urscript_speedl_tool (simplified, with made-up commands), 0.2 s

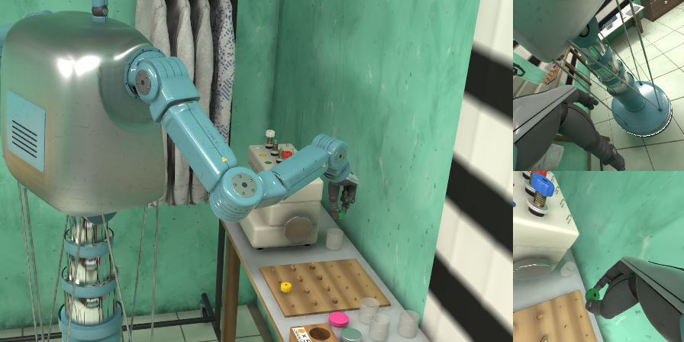R 264 818 1675, 1 100 -1, 64 0 77, 10, tips 15 29 124, 16 63 125, 7 45 63. L -458 923 1982, -7 100 6, -62 -9 78, 96, tips 15 12 123, 21 -106 124, 4 -106 125. Base. Camera 1752, 3 40 92, 100 -6 0

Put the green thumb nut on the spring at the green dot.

right: speedl(in_tool([0.137, -0.037, -0.178, 0.03, 0.02, -0.03]), a=5)
right: rq_move(255)
right: set_thumb([0.000, 0.000, 0.000])
right: set_index([0.000, 0.000, 0.000])
right: set_middle([0.000, 0.000, 0.000])
left: speedl(in_tool([0.000, 0.000, 0.000, 0.00, 0.00, 0.00]), a=5)
left: rq_move(0)
left: set_thumb([0.000, 0.000, 0.000])
left: set_index([0.000, 0.000, 0.000])
left: set_middle([0.000, 0.000, 0.000])
set_base([0.000, 0.000, 0.00])
